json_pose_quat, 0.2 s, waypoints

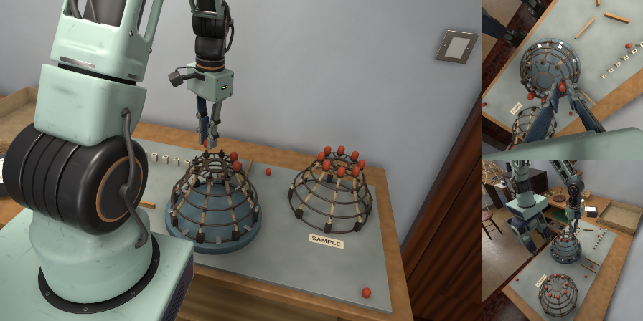R 476 -2 238, -1 0 -100, 50 86 0, 18. Base. Camera -218 -219 686, 81 15 -57, 23 -97 8
{"arm": {"position": [0.476, -0.002, 0.238], "rotation": [0.005, -0.260, -0.966, 0.000], "gripper": 0.018}, "base": [0.000, 0.000, 0.000]}

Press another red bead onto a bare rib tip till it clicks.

{"arm": {"rotation": [0.003, -0.260, -0.966, -0.001], "gripper": 0.000}}
